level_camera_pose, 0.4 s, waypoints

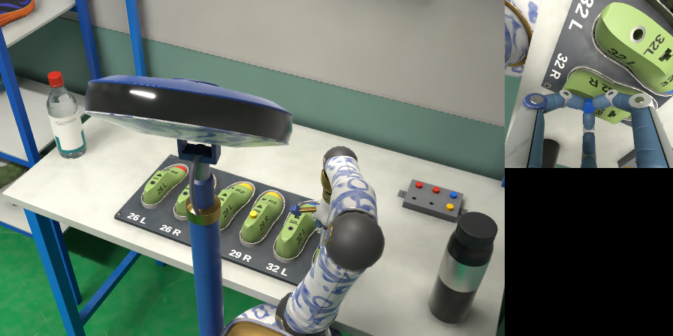R 194 1068 968, 0 100 0, 43 0 90, 14, tips 0 -15 131, 13 7 131, -13 8 131. Base. Camera 1156, 0 65 76, 100 -1 0
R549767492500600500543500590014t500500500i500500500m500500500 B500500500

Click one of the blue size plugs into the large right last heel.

R549766492500600500543500590019t500498500i503501500m497501500
